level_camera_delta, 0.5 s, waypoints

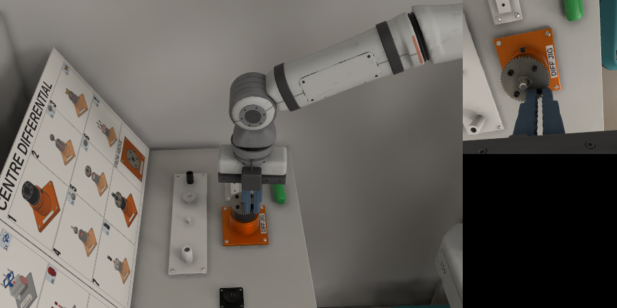R 23 715 689, 0 100 -1, 100 0 -7, 5. Base. Camera 794, -1 65 76, 100 2 0

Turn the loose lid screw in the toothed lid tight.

R505500502501419500515
